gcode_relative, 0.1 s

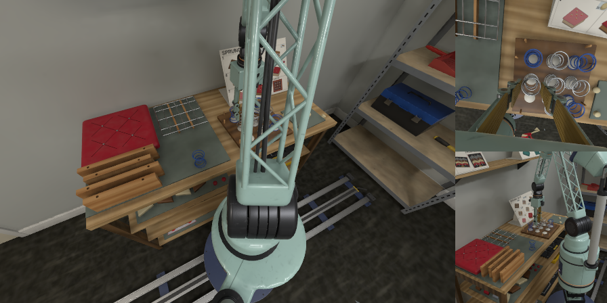R 291 -430 127, 1 1 -100, -53 -85 -1, 54. Base. Head -58 54. Camera 19 148 687, 31 -50 -81, -85 -53 0

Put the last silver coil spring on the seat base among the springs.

G91 G1 X0.0 Y0.2 Z-0.6 A0.0 B0.0 C0.0 S41.8
